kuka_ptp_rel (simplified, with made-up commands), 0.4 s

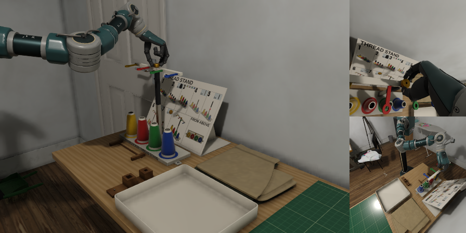R joints 68 60 -50 78 44 -85 54, 628 -483 1148, 2 0 -100, 69 -72 1, 21, tips 15 30 124, 24 66 125, 6 66 126, -10 40 58, -21 40 53. Torso joints 806. Base. Camera -474 -1095 1384, 84 41 -35, 43 -90 -2

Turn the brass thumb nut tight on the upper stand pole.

PTP_REL {A1 3.07, A2 -7.75, A3 -0.67, A4 -7.14, A5 -9.90, A6 -15.00, A7 20.34}
GRIP(6.2)
SET_ring({ring_x -0.9, ring_y 0.6, ring_z -1.3})
SET_little({little_x -0.2, little_y 0.8, little_z -1.5})
